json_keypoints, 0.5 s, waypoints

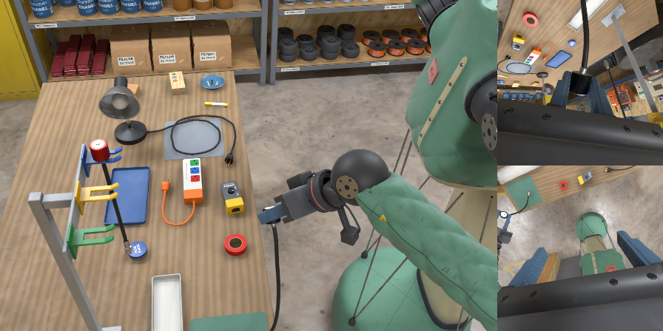R 540 66 1573, 0 0 -100, 0 -100 0, 110. L 590 407 1234, 60 -28 -75, 72 60 35, 29. Camera 656 984 1938, -3 -71 -71, -100 3 0
{"right": {"points": [540.0, 65.8, 1693.2, 539.8, 130.7, 1573.1, 539.7, 0.7, 1573.3]}, "left": {"points": [518.0, 441.0, 1323.3, 607.8, 421.9, 1242.3, 572.9, 392.5, 1225.1]}}

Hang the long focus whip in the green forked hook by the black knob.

{"right": {"points": [540.4, 65.8, 1692.9, 540.3, 130.7, 1572.9, 540.3, 0.7, 1573.0]}, "left": {"points": [568.5, 494.9, 1389.2, 676.2, 479.2, 1335.1, 659.9, 444.7, 1326.7]}}
